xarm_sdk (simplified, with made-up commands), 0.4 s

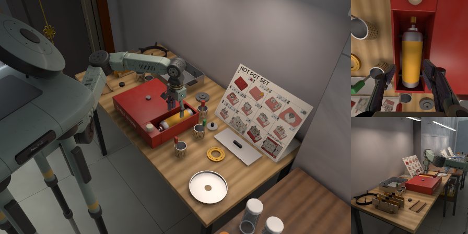R 654 -191 126, 1 -1 -100, 30 95 0, 65. Base. Camera -241 -775 1080, 61 40 -68, 55 -83 0
arm.set_servo_cartesian([653.9, -191.2, 126.4, -179.9, 0.6, 162.6])
arm.set_gripper_position(462)
base.move(0.0, 0.0, 0.0)

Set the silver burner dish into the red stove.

arm.set_servo_cartesian([620.6, -265.0, 131.5, -180.2, 0.3, 182.9])
arm.set_gripper_position(158)
base.move(0.0, -0.1, 0.0)
